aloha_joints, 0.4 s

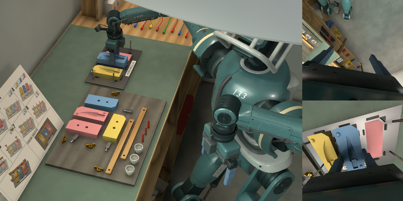R joints 76 102 -93 78 -83 74 15, 258 -676 51, 0 0 -100, -64 -77 0, 56. L joints -10 129 39 117 -45 92 -135, 323 262 345, 0 0 -100, 0 100 0, 110. Torso joints 404. Base. Camera 879 947 1336, -34 -67 -66, -91 42 4
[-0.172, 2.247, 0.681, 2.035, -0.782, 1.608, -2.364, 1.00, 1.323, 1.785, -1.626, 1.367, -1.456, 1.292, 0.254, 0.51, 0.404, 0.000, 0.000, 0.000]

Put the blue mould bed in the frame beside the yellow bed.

[-0.171, 2.246, 0.680, 2.036, -0.783, 1.609, -2.364, 1.00, 1.317, 1.783, -1.633, 1.370, -1.454, 1.277, 0.258, 0.42, 0.404, 0.000, 0.000, 0.000]
